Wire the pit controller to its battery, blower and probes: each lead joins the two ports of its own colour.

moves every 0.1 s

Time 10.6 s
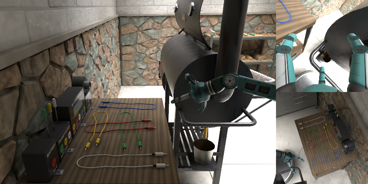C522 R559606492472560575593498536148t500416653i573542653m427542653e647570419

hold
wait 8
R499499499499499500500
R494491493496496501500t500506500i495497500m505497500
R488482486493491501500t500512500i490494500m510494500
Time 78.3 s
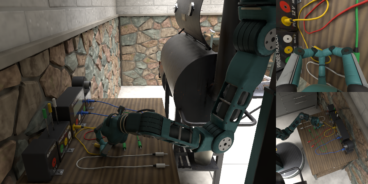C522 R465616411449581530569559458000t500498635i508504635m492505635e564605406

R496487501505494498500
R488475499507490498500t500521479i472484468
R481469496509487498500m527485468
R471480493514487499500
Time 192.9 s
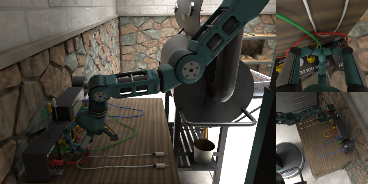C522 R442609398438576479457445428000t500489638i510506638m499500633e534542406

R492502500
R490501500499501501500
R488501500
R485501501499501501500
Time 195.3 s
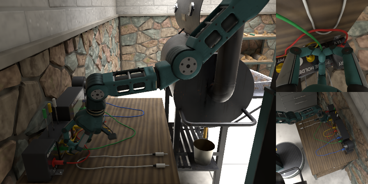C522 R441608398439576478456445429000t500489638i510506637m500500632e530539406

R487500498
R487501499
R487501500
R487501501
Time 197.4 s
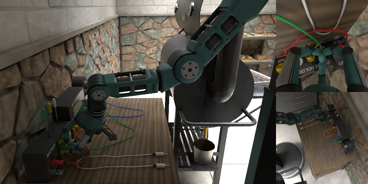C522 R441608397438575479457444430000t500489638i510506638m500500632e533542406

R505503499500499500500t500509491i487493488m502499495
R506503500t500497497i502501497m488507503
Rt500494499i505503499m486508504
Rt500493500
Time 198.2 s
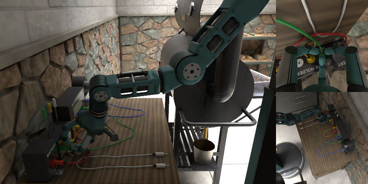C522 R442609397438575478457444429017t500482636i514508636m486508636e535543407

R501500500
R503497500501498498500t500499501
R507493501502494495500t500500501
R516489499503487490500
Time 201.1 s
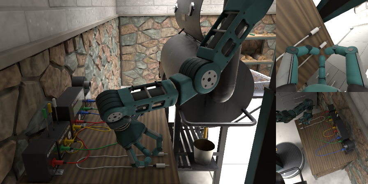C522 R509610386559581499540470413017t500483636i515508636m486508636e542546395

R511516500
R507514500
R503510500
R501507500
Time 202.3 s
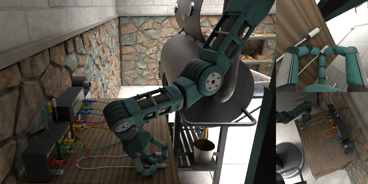C522 R512616385559581499540470413014t500484637i514508636m487508636e544547396

Rt500505500i496497500m504498500
R500501501t500505500i496497500m505497500
Rt500505500i496497500
Rt500504496i495497496m506496495
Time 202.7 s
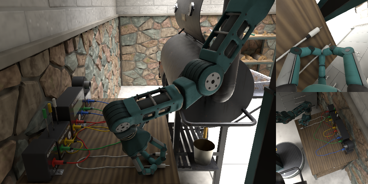C522 R512616385559581499540470413005t500490638i509505637m490506638e544547396

Rt500513487i484491485m518490481
Rt500520479i477487474m526485468
Rt500523479i477487474m528484467
Ri478487476m528484468
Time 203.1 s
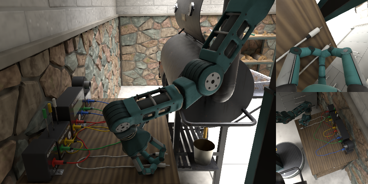C522 R512616385559581499540470413000t500490636i504503632m491505637e544547396

Rt500524478i477487474m529483466
hold
Ri477486473m529483465
R501502501
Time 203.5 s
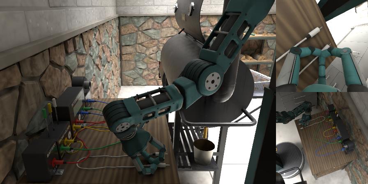C522 R512616385559581499540470413000t500490637i504502633m491505637e544547396

hold
hold
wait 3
R499492500501499498500
R494481501501500497500
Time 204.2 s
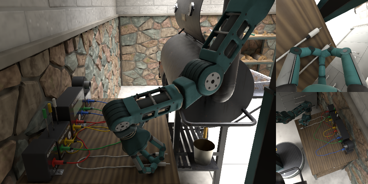C522 R512614385560580500540470413000t500490637i504502633m491505637e544547396

R478470504500505498500t500523479i477487475m528484467
R464467509499513498500t500521483i481489480m525485473
R457472513498523500500t500519485i483490483m523487476
R460482517497530501500
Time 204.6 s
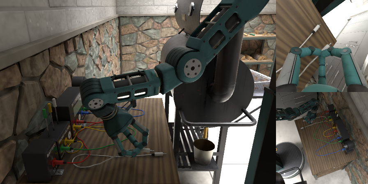C522 R497603389559579484518468407000t500490637i504502634m491505638e531538397

R466490519495533502500t500519484i482490482m524486475
R471493518495534503500t500521481i480488478m526485471
R475495517495534503500t500523479i478487475m528484467
R478496515494534502500t500521482i480489480m525486473
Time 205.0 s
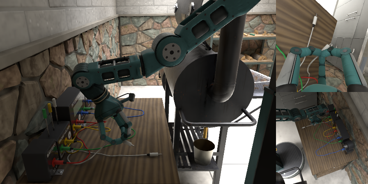C522 R485600395540579453474460412000t500490637i504502634m491505638e521530409

R479498515494534502500t500519484i482490482m524486475
R480499515494533501500
R481500515494533501500
R482500515493534500500
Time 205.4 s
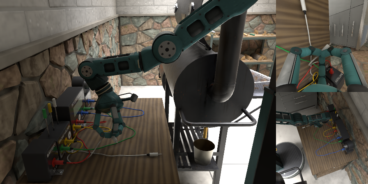C522 R476599400511574433438453438000t500490637i504503634m491505638e521530420

R484501514493534499500
R484501514494534499500
R484502513494534499500
R485503512494534498500
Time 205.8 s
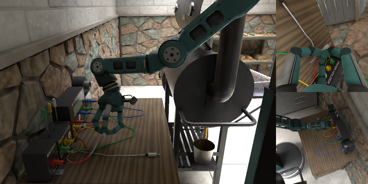C522 R468600406478567430416450479000t500490637i504503634m491505638e527536428

R485503511494534497500
R485503511495533497500
R486505511495534497500
R486505510496534496500
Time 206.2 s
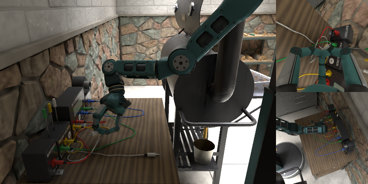C522 R461601411449564443414455525000t500490637i504503634m491505638e536543430

R486506509497534495500t500520482i481489480m525486473
R485506508497534494500t500519484i482489482m524486475
R485507507498534493500
R484508507499534493500
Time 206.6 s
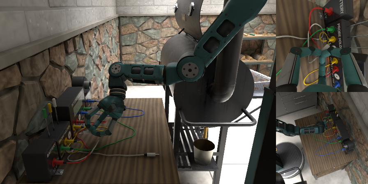C522 R454604415434569470433463564000t500490637i504503634m491505638e543548427

R484509505501533492500
R484509503502532491500
R487507502502526492500
R490505501502518494500
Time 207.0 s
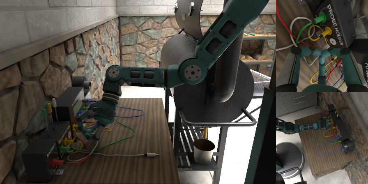C522 R448607417436577499460468586000t500490638i504503634m491505638e543549422

R495503501501509497500
R498501500500503499500
hold
hold
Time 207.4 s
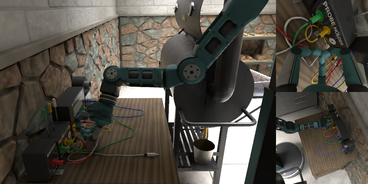C522 R447608417437578502464468588000t500490638i504503634m491505638e542548421

hold
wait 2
R499500501
R498500502501501500500
R496500502
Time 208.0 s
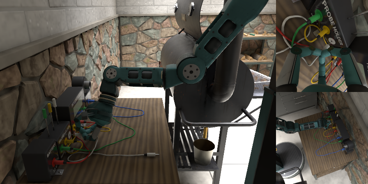C522 R447608418437578503464467588000t500490638i504503634m491505638e541548421

R494500500
R493500500
R493500500
R494500501
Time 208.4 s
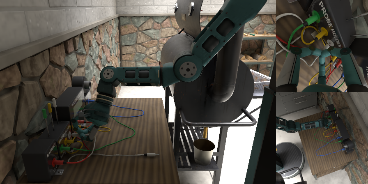C522 R444608418437578503464467588000t500490638i504503634m491505638e539546422

R494499501t500520483i481489480m524486474
R492498501500500500500t500522480i479488476m527485469
R490498500t500524478i477486473m529483466
R489498500t500525476i475486470m530483463
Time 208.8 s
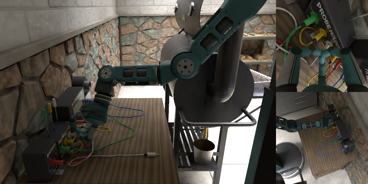C522 R443608418438579503464468588000t500490637i504503634m491505638e536544422

R489499501
R488497501
R486496501
R484496501
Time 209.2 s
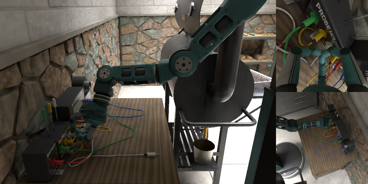C522 R442608418439579503464468588000t500490637i504502634m491505638e534542422

R482496501
R483498501
R497502500500500500500i476486471
hold
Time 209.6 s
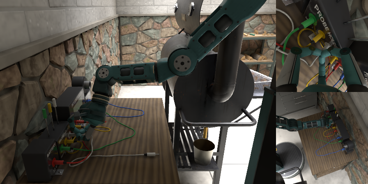C522 R442608418439579503463468587000t500490638i504502634m491505638e533541422

hold
hold
hold
hold
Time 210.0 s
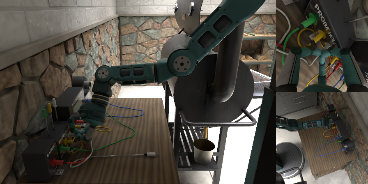C522 R442608418439579503463469588000t500490637i504502634m491505638e533542422

R499501501
R500501501
R501502500
hold
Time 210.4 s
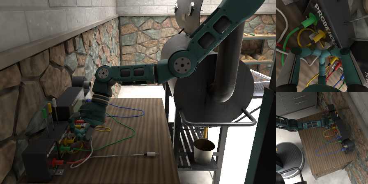C522 R442608418439579503463468588000t500490637i504502634m491505638e534543422

hold
Rt500523479i478487475m528484467
Rt500512488i489494488m517490482
Rt500498497i504502500m501500495
Rt500493499i510506502m494503498
R501501500t500492500i510506503m493504499
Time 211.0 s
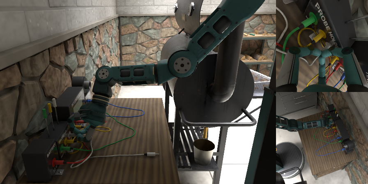C522 R442609418439579503463468588007t500487636i508505633m489506635e534543422

R501500500t500493501i509505504
Ri507504504m497502501
Ri502501501
Ri502501501m501500501
Rt500499501m501500500
R501498500500497500500
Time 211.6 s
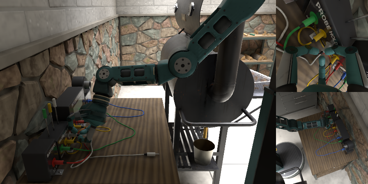C522 R442609418439579503463469588018t500482636i514508636m485509637e534543422

R502496500500491501500t500500501
R505494500500483502500
R509491500499474504500t500501500i499500500
R514490499499468504500t500501500
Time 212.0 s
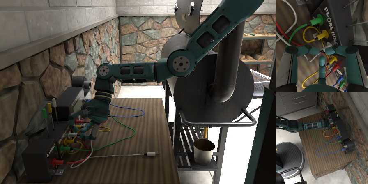C522 R444606417437577488445467577019t500482637i515509637m485508636e534542425

R517491499501466504500
R518492497502466504500t500501500
R519493495502466503500
R520495494502466502500
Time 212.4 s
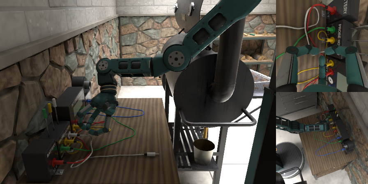C522 R452603415446574461418462542017t500483637i515508637m485508636e531539429

R521497493503466502500
R522498492504466502500
R522499491505465501500
R522500491505465501500
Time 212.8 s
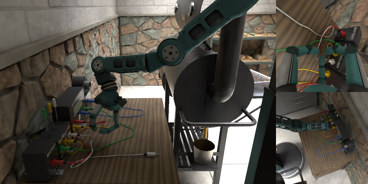C522 R462602412468576443409459496017t500483637i515508637m485508636e526534429

R523501490505466500500
R524502490505466499500
R524503489505466499500
R524503489504466499500
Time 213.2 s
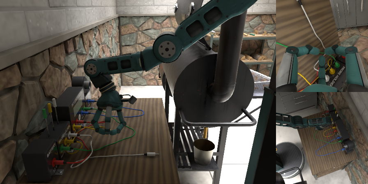C522 R472603408498580440422461451017t500483637i515508637m485508636e522531424

R524503489504466499500
R523502490504466498500
R523502490504466498500
R522502490504466498500
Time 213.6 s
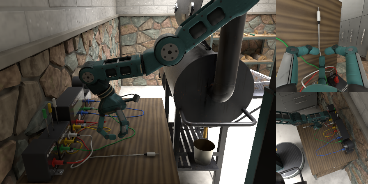C522 R483604404527583450454466418017t500483637i515508637m485508636e523532416

R523502490503466498500
R521501491503466497500
R520501492502466497500
R518501493501466497500
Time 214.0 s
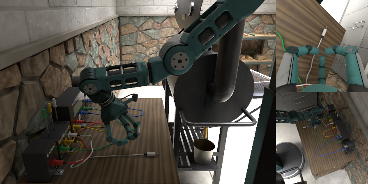C522 R492604401549583473498470405017t500483637i515508637m485508636e527537407

R517502494501466497500
R513502496501470498500
R508503497500476499500
R505503498500485499500
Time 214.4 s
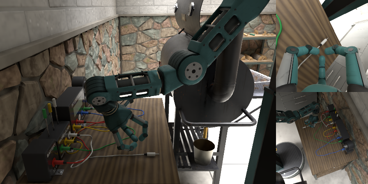C522 R498605400558582497537471412017t500483637i515508637m485508636e534542401

R502501500500493499500
hold
R499500500
hold
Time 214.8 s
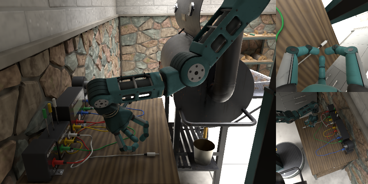C522 R499606400559581501542471414017t500483637i515508637m485508636e535542401

hold
hold
R506505500500501500500
R512511500
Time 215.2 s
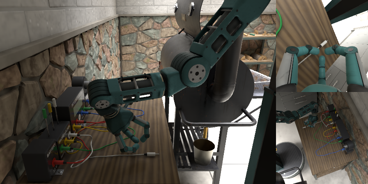C522 R500607400559581501541471414017t500483637i515508637m485508636e536543401

R516517499500502500500
R515518499
R511517499
R507514500
